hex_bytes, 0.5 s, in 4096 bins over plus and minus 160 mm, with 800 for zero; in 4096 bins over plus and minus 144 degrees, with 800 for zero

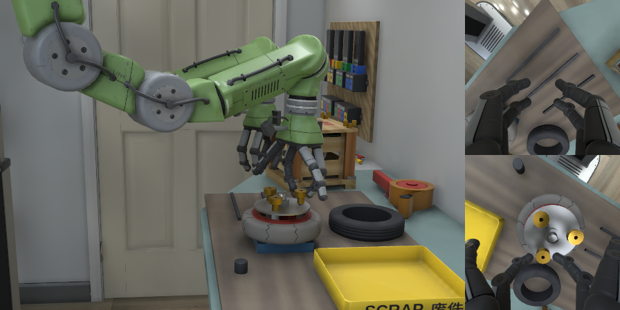R 125 314 1096, -6 100 -4, -57 0 82, 126, tips 19 -99 131, 18 104 128, -18 25 147, -18 -24 147. L 71 322 1331, 0 100 0, 63 0 77, 39, tips 18 28 147, 18 -27 146, -18 -27 147, -18 27 146. Base. Camera 442, 0 22 98, 100 -1 0

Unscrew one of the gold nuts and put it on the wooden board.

7838CA7F47C57FDB8D000800800800800800800800800800800800800800800800800800800B0A800800800800800800800800800800800800800800800
